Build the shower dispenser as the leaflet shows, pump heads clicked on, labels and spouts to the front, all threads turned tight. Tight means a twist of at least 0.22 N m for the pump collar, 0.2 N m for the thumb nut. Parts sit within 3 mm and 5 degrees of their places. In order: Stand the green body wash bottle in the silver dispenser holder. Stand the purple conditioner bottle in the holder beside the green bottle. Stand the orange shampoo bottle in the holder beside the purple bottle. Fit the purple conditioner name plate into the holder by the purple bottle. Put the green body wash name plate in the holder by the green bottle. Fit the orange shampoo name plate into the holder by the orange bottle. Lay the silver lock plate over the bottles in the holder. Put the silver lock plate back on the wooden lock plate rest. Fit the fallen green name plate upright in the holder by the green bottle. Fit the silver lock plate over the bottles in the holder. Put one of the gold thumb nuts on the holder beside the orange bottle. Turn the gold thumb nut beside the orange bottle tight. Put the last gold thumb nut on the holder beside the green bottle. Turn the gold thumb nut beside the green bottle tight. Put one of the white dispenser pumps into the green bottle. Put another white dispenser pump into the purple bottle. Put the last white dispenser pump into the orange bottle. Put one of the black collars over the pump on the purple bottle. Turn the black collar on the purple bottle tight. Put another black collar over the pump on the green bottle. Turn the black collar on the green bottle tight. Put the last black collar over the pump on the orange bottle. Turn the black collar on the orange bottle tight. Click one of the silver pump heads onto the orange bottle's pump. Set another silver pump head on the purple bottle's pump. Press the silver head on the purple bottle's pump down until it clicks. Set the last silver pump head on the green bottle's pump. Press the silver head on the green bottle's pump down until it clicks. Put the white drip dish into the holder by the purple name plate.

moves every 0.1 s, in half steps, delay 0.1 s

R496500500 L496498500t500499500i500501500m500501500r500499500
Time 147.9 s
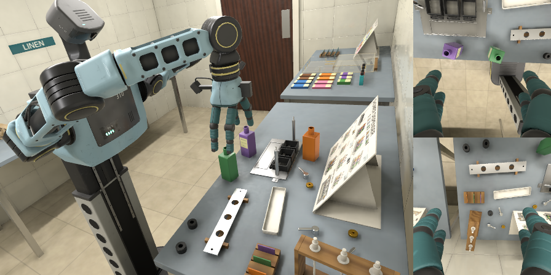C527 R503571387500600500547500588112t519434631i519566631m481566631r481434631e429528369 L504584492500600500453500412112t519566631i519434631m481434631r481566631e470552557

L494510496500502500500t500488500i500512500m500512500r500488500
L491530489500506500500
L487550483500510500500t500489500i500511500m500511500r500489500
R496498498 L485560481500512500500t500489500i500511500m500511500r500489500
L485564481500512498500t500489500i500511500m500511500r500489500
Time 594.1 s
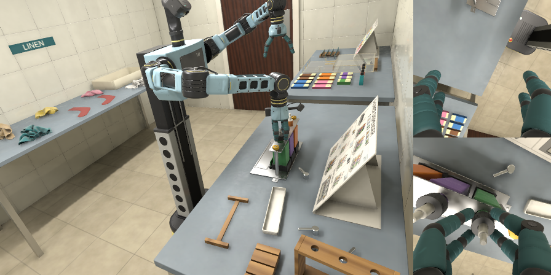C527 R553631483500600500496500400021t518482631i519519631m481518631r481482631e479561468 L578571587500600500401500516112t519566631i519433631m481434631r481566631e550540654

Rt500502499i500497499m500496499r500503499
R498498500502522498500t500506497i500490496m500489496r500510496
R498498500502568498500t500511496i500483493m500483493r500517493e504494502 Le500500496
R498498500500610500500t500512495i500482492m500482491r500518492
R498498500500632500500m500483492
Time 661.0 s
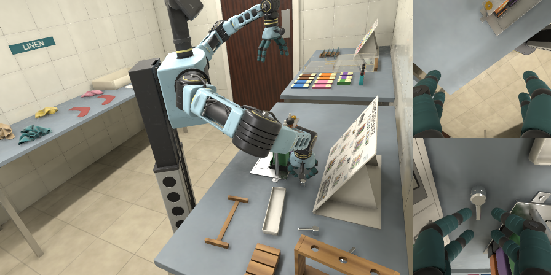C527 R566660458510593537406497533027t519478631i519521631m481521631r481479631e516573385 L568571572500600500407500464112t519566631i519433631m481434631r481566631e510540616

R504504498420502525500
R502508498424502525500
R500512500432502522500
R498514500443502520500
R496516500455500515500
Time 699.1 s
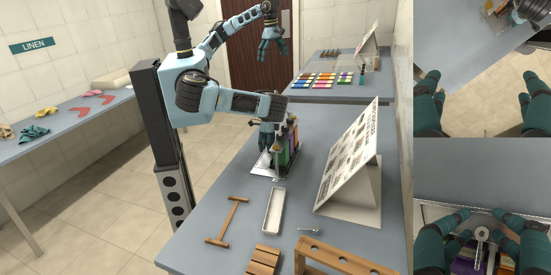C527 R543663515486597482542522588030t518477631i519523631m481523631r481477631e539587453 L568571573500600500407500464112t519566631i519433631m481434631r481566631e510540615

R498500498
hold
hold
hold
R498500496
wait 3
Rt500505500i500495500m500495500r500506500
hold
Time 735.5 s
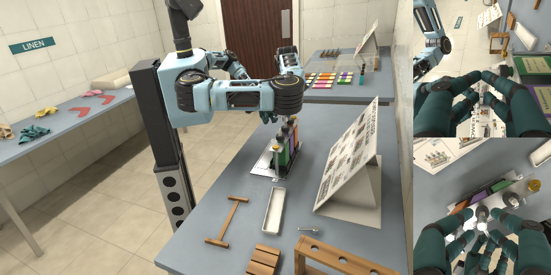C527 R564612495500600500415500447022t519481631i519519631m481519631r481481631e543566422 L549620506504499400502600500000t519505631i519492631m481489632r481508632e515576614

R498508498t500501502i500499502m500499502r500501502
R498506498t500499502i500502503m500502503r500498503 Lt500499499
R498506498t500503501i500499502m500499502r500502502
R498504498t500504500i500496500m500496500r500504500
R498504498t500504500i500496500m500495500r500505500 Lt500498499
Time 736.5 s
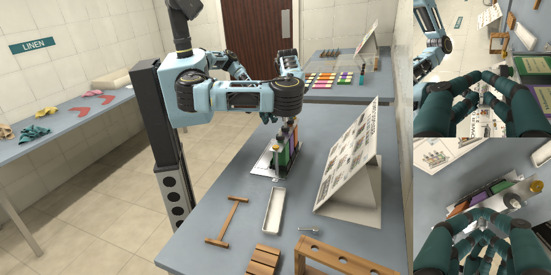C527 R564614495500600500415500447000t519493631i519507631m481507632r481493632e543567422 L549620506504499400502600500000t519506630i519492630m481489632r481508632e515576614

R498508500t500512494i500482490m500481490r500519490
Rt500505498i500492496m500492496r500508496
Rt500501499i500496498m500496498r500504498
Rt500501499i500496498m500496498
Ri500496498m500496498r500504498
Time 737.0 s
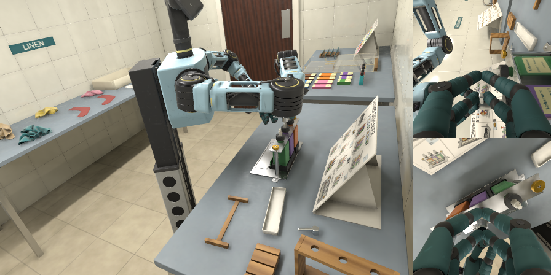C527 R564615495500600500415500447000t519493631i519506631m481506631r481494631e543567422 L549620506504499400502600500000t519506630i519492630m481489632r481508632e515576614

Rm500496498
hold
Rm500497498 Lt500499500i500502499m500505498r500494497
Rt500502499r500503498 Lt500505501i500497500m500500499r500500499
Lt500511500i500491500m500495499r500507499
Lt500512500i500490500m500493499r500509499
Lt500508500i500492501m500493500r500508499
Li500496501m500496501r500505500
Lm500499500r500502500
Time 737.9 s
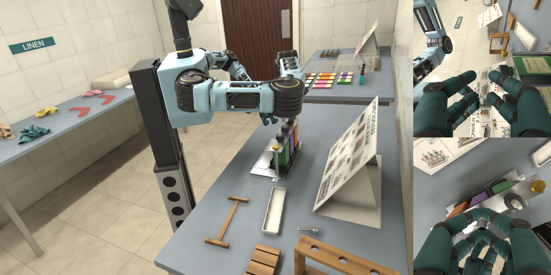C527 R564615495500600500415500447000t519493630i519506631m481507630r481494630e543567422 L549620506504499400502600500018t519517631i519483631m481483631r481516631e515576614

Ri500497498m500497499
L498500502t500502500i500498500m500498500r500502500
Rr500503499 L497500510
L497500522
L496498534
Rm500498499 L497498542
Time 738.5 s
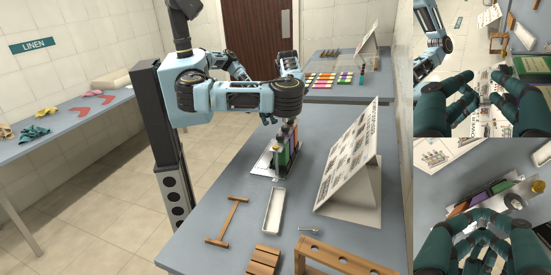C527 R564615495500600500415500447000t519493630i519506630m481507630r481494630e543567422 L549620507504499400502600499023t519520631i519480631m481480631r481519631e514576614

L497498546
Rr500502499 L497500542
L496500532
L497500518
hold
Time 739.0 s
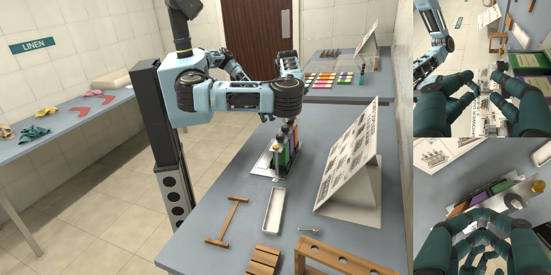C527 R564615495500600500415500447000t519493630i519506630m481507630r481494630e543567422 L548620516504500400502600500024t519520631i519480631m481480631r481520631e509573618

hold
hold
R498506498
R498510498
R498514498r500502499
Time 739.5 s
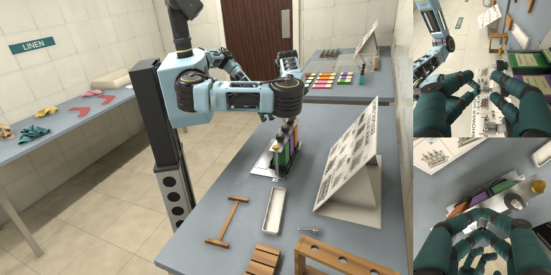C527 R564616495500600500415500447000t519493630i519506630m481507630r481494630e543567422 L548620517504499400502600499024t519520631i519480631m481480631r481520631e509573618

R498518498
R498518498
R498518498 L498500500
R498518498
hold
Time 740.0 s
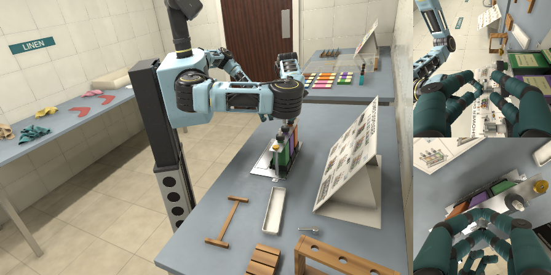C527 R564618495500600501415500447000t519493630i519506630m481507630r481494630e542568422 L548620517504499400502600500024t519520631i519480631m481480631r481520631e509573618

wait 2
R498502498
R498496498
R498494498t500499499i500500499m500501500r500499500
R498492498t500494500i500506500m500508501r500492501
Rt500482501i500519501m500519501r500480501
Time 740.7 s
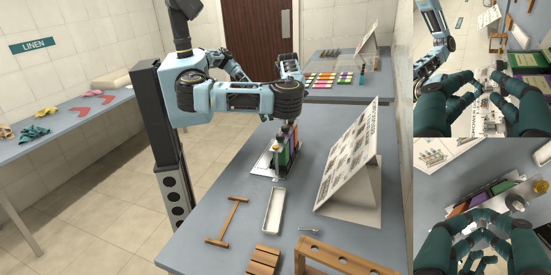C527 R565618495500600500415500447000t519492630i519507630m481508630r481493630e542569422 L548621517504499400502600499024t519520631i519480631m481480631r481520631e509573618

Rm500518501
Rm500512501
Rt500497500i500505500m500504500r500495500
Rr500499500
hold
R498508498t500501500m500499500r500501500
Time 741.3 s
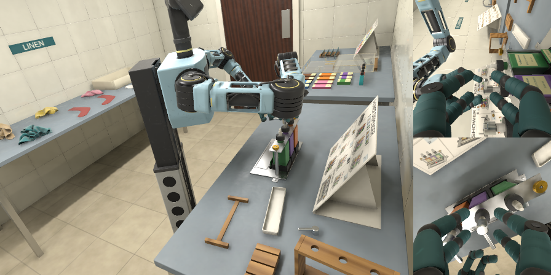C527 R565617495500600500415500447033t519475631i519524631m481525631r481474631e542568422 L548620517504499400502600499024t519520631i519480631m481480631r481520631e508573618

R496516498
R498524498r500501500
R498524498i500499500r500501500
R498518498m500499500r500501500
hold
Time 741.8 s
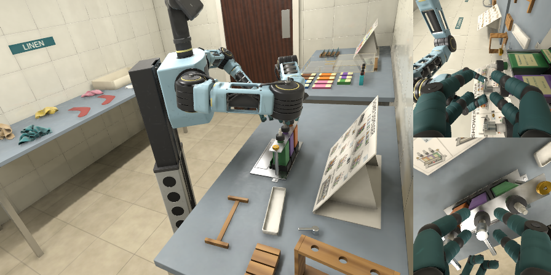C527 R565620495500600500415500447032t519476631i519524631m481524631r481475631e542569422 L548620517504499400502600499024t519520631i519480631m481480631r481520631e508573618

hold
Rt500506500i500495500m500494500r500505500
Rt500510500m500490500r500511500
Rt500505500i500495500m500495500
Rt500505500i500495500m500495500r500505500
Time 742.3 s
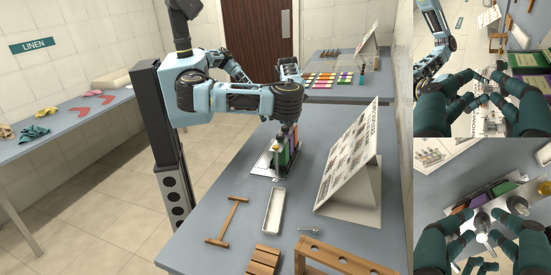C527 R564621495500600500415500447021t519483631i519520631m481518631r481482631e542570422 L548620517504499400502600499024t519520631i519480631m481480631r481520631e508573618

Ri500495500m500499500r500499500
Rt500503499i500495499m500494498r500506498
Rt500511495i500483492m500480491r500521491
Rt500519490i500472484m500468483r500533482
Rt500518490i500474484m500466481r500534480
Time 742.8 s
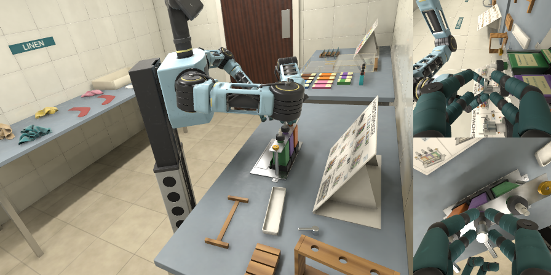C527 R564621495500600500415500447000t519492628i519507628m481517631r481484631e542570422 L548621517504499400502600499024t519520631i519480631m481480631r481520631e508573618

Rt500509495i500485492m500471485r500529484 L498498498
Rt500502499i500495497m500480491r500520491
R498496500t500495502i500505502m500489496r500511496
Rt500492503i500511504m500496499r500505499
R498494498i500510503
R498494498t500504498i500495497m500483493r500517493
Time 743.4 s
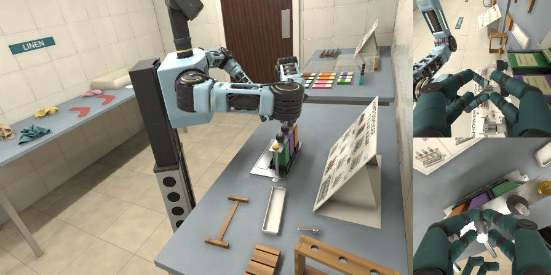C527 R564621495500600500415500447007t519488629i519511629m481517631r481484631e542570422 L548620517504499400502600499024t519520631i519480631m481480631r481520631e509573618

Rt500516492i500477487m500469483r500531483
Rt500525485i500465475m500457470r500543469
Rt500518488i500473480m500458470r500542469
Rt500512492i500481487m500464477r500536476
R496494500t500506497i500490494m500471485r500529484
Rt500500499i500498499m500480491r500520491
R496496498t500494503i500508503m500489496r500511496
R496500498t500491503i500514504m500496498r500505498
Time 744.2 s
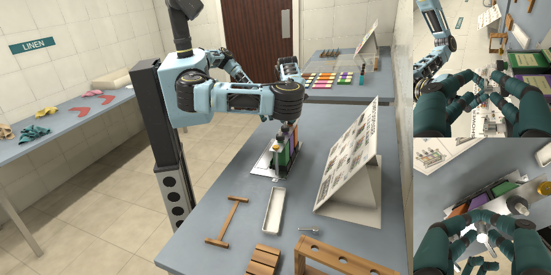C527 R565621495500600500415500447000t519493626i519504625m481516631r481485631e542570422 L548620517504499400502600499024t519520631i519480631m481480631r481520631e508573618

R496502498t500491503i500513504m500496498r500504498
Rt500491502i500512503m500500499r500499499
R498502498t500490502i500510503m500505500r500494500
Rt500492501i500509502m500506500r500493500
Ri500505501m500506500r500494500
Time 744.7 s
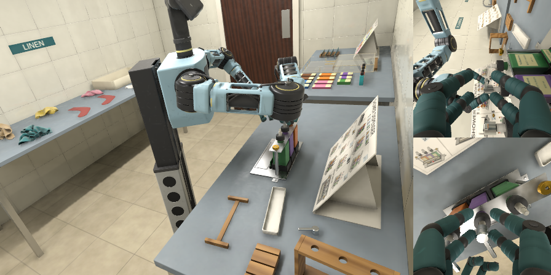C527 R564621495500600500415500447025t519479631i519520630m481519631r481482631e542570422 L548620517504499400502600499024t519520631i519480631m481480631r481520631e508573618

Rm500503500
hold
Rt500501500
hold
Ri500499500
Rt500501500
hold
R498494498t500499500i500501500m500501500r500499500
R498476496500498500500t500499500i500501500
R497458488
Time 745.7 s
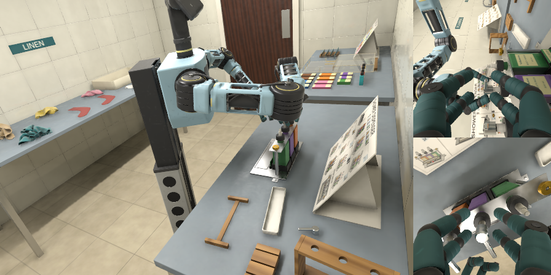C527 R564621495500600500415500447033t519476631i519524631m481524631r481476631e542570422 L548620517504499400502600499024t519520631i519480631m481480631r481520631e509573618

R497454458500496500500
R495462422500492500500
R493482385500488500500
R491502359500484502500
R490518347500484502500
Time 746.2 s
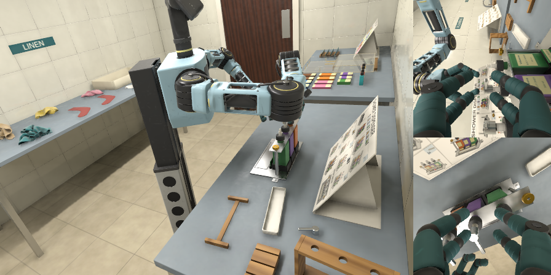C527 R564614485500600500417501444034t519475631i519525631m481525631r481475631e539567413 L548620517504499400502600499024t519520631i519480631m481480631r481520631e509573618

R490528343498482502500
R490534343498484500500
R490540343498484500500
R490542343498484500500
R490546345498482500500
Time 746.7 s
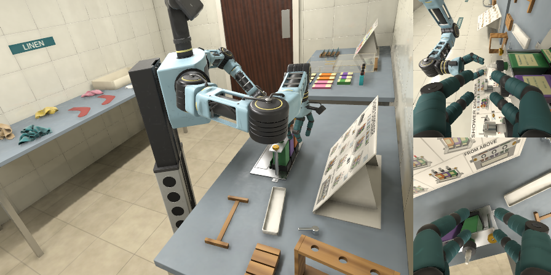C527 R563620454500600501424501435034t519475631i519525631m481525631r481475631e522568389 L548620517504499400502600500024t519520631i519480631m481480631r481520631e509573618

R490548345498482500500
R492552347498484500500
R490554349498484500500
R489558351498484500500
R491562353498484500500
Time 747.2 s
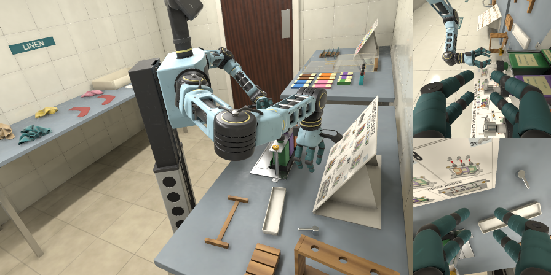C527 R562630423500600501433500426034t519475631i519525631m481525631r481475631e501567377 L548620517504500400502600500024t519520631i519480631m481480631r481520631e509573618

R491568357498484500500
R490578371498486500500
R491588389498488500500
R493594425
R495590460
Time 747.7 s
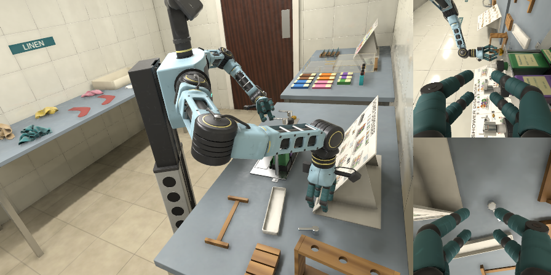C527 R560645396499600501441500420034t519475631i519525631m481525631r481475631e491566374 L548620516504500400502600500024t519520631i519480631m481480631r481520631e509573618

R497566486
hold
hold
R498502502500500498500
hold
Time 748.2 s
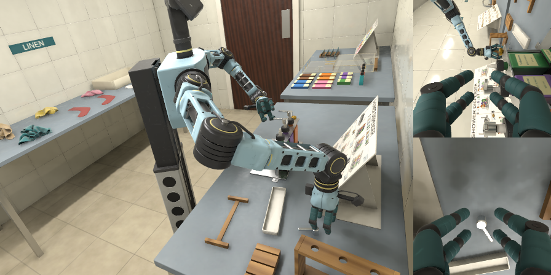C527 R560657390499600500442499419034t519475631i519525631m481525631r481475631e493569375 L548620516504500400502600500024t519520631i519480631m481480631r481520631e509573618

hold
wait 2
R500498502
R500498504
hold
hold
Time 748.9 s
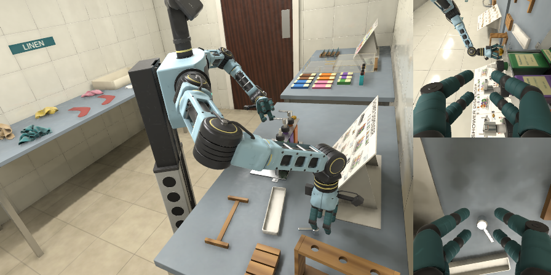C527 R560657391500600500442500419034t519475631i519525631m481525631r481475631e493569375 L548620516504500400502600500024t519520631i519480631m481480631r481520631e509573618

hold
hold
R496518504500498500500
R494538506500496500500
R494552504
R494550502500496500500e520512507
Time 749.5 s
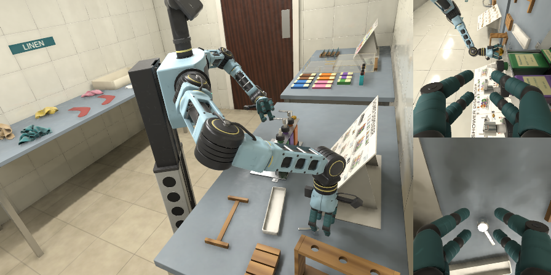C527 R560660391499600500443500418034t519475631i519525631m481525631r481475631e494570375 L548620517504500400502600500024t519520631i519480631m481480631r481520631e509573618

R496536502
hold
hold
R498500500t500506500i500494500m500494500r500506500
Rt500505500i500495499m500495499r500505499
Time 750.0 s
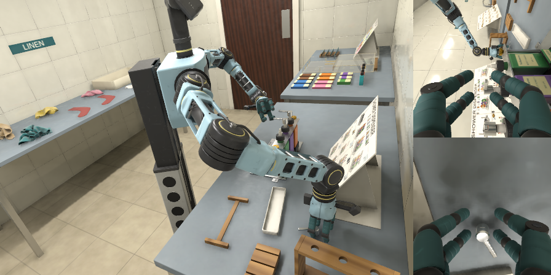C527 R559666391499600500444500417034t519475631i519525631m481525631r481475631e496571376 L548620516504500400502600500024t519520631i519480631m481480631r481520631e509573618

Rt500514495i500478492m500478492r500522492
Rt500505500i500495500m500495500r500505500
Rt500502501i500499501m500503501r500497501
Rt500500502i500502503
Rt500505498i500492497m500489496r500511496
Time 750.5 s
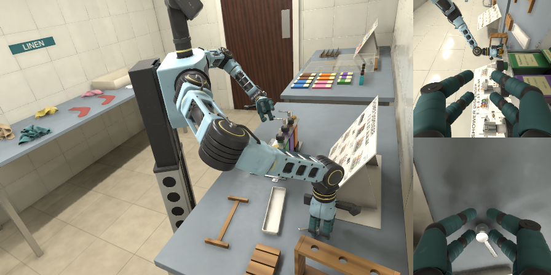C527 R559666391499600500444500417014t519484631i519514630m481519631r481481631e496571376 L548620516504500400502600500024t519520631i519480631m481480631r481520631e509573618

Rt500518491i500472485m500469485r500531485
Rt500528483i500461470m500457470r500544470
Rt500523485i500467473m500456467r500544467
Rt500517489i500476481m500462474r500539474
Rt500511494i500483489m500468482r500532482
Rt500505498i500492495m500476489r500524489
Rt500499500i500500499m500485494r500515494
Rt500493503i500510504m500495499r500506499
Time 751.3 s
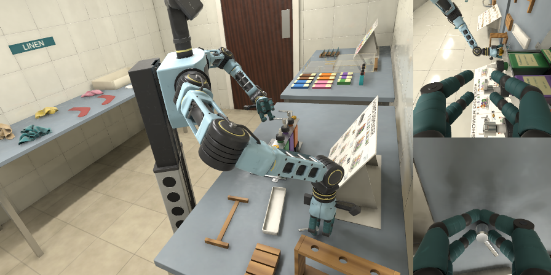C527 R559666391499600500444500417000t519492627i519503625m481516630r481484630e496571376 L548620516504500400502600500024t519520631i519480631m481480631r481520631e509573618

Rt500491503i500512504m500497499r500503499
Rt500499500i500502501m500488496r500512496
Rt500515492i500479487m500470484r500531484
Rt500527483i500463471m500457468r500544468
Rt500523485m500456465r500544465
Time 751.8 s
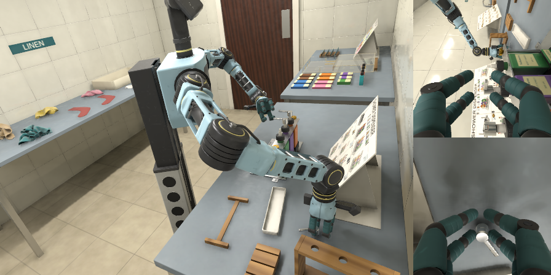C527 R559666391499600500444500417000t519491627i519505626m481516630r481484631e496571376 L548620516504500400502600500024t519520631i519480631m481480631r481520631e509573618

Rt500515491i500478483m500461473r500539473
Rt500509495i500486490m500468481r500532481
Rt500503498i500494496m500476488r500524488
Rt500497502i500502501m500485494r500515494
Rt500492504i500511505m500494498r500505498
Rt500491504i500513505m500497499r500503499
Rt500499500i500502501m500488496r500512496
